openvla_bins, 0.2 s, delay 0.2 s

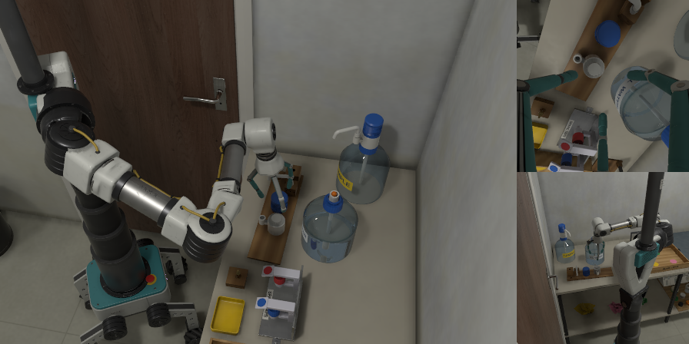R 61 77 1677, 18 63 76, 96 7 -29, 89, tips 0 -51 200, 44 25 200, -44 26 200. Base. Camera 1531, -1 -64 -77

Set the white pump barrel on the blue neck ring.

128 141 145 130 147 168 131 128 128 128 128 128 128 128 128 128 128 128 128
